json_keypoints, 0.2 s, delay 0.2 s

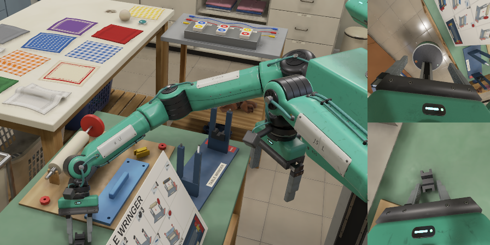R 767 -300 16, 20 54 -82, 94 -35 0, 42. L 420 57 393, 0 0 -100, 0 -100 0, 110. Base. Camera 952 572 999, -42 -72 -55, -87 48 4
{"right": {"points": [743.5, -364.9, 113.8, 738.4, -289.2, 15.8, 796.6, -311.0, 15.6]}, "left": {"points": [420.4, 56.8, 512.6, 420.1, -8.0, 392.5, 420.1, 122.0, 392.7]}, "base": [0.0, 0.0, 0.000]}

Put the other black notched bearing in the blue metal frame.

{"right": {"points": [740.1, -372.3, 111.4, 736.8, -292.7, 16.5, 795.0, -314.5, 16.5]}, "left": {"points": [420.5, 57.1, 512.5, 420.3, -7.8, 392.5, 420.3, 122.2, 392.5]}}
